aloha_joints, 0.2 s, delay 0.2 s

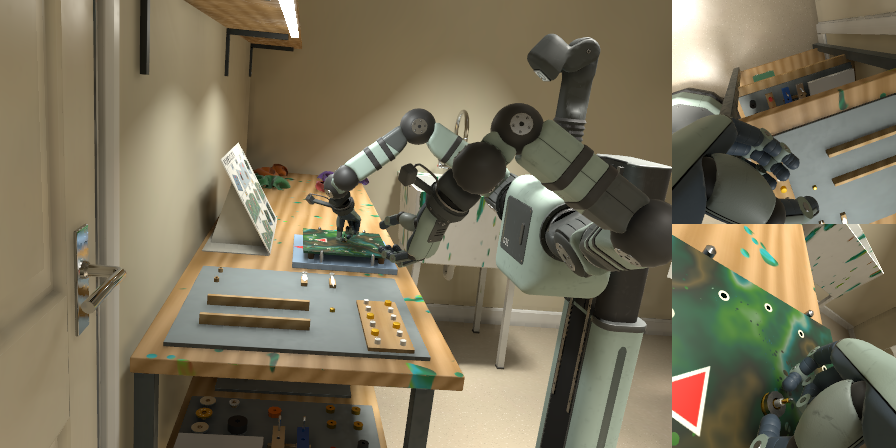R joints 127 8 0 86 58 -46 79, 466 -405 49, 0 0 -100, -58 -81 -1, 14, tips 14 21 91, 14 59 92, 6 36 58, -9 34 51. L joints 146 72 68 93 85 -38 66, 473 335 267, 56 -79 -24, 14 -19 97, 25, tips 12 -21 105, 18 -58 106, 4 -58 106, -10 -58 102. Torso joints 621. Base. Camera 622 1201 500, -8 -97 -24, -99 5 9
[2.542, 1.261, 1.181, 1.616, 1.478, -0.669, 1.144, 0.31, 0.012, -0.021, 0.105, 0.018, -0.058, 0.106, 0.004, -0.058, 0.106, -0.010, -0.058, 0.102, 2.223, 0.142, 0.004, 1.496, 1.005, -0.797, 1.375, 0.17, 0.014, 0.021, 0.091, 0.014, 0.059, 0.092, 0.006, 0.036, 0.058, -0.009, 0.034, 0.051, 0.621, 0.000, 0.000, 0.000]

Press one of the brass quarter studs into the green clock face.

[2.540, 1.260, 1.181, 1.617, 1.476, -0.668, 1.146, 0.31, 0.012, -0.020, 0.105, 0.018, -0.058, 0.106, 0.004, -0.058, 0.106, -0.010, -0.058, 0.102, 2.471, 0.192, -0.083, 1.968, 0.652, -0.089, 0.874, 0.16, 0.014, 0.021, 0.091, 0.014, 0.058, 0.092, 0.006, 0.037, 0.062, -0.008, 0.034, 0.055, 0.622, 0.000, 0.000, 0.000]
